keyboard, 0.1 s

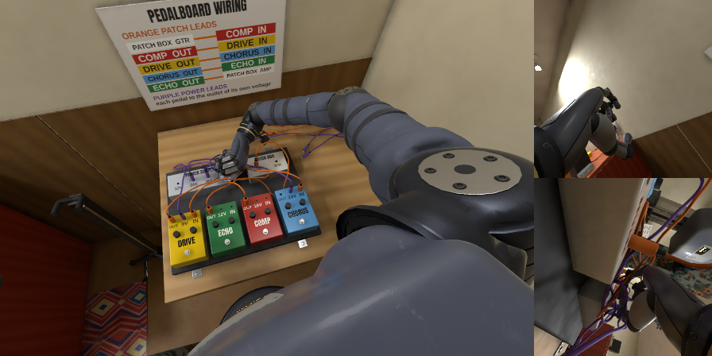R -154 590 387, -88 35 -33, 35 -1 -94, 0, tips 16 36 107, 23 54 109, 7 45 62, -10 43 55, -22 42 50. L -507 304 144, -51 50 70, 29 86 -41, 33, tips 15 -13 110, 15 -80 110, 7 -43 74, -10 -40 66, -21 -39 60. Base. Head -36 58. Camera 672, 0 85 53, 100 0 0

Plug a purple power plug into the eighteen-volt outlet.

R> f1 w1
